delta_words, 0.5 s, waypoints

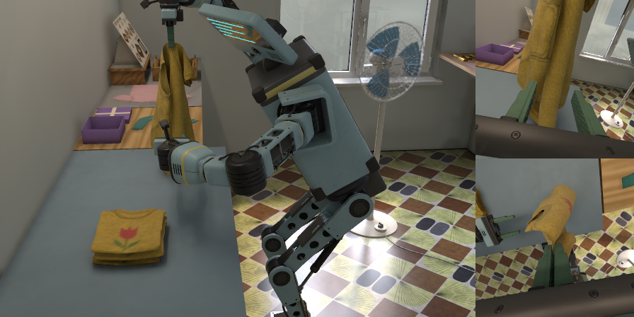R -229 364 1821, 0 100 0, -6 0 100, 2. L -215 647 1660, -5 9 99, 100 1 5, 51. Base. Camera 853, 0 40 92, 100 0 0

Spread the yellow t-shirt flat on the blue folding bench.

R right 0 open 1
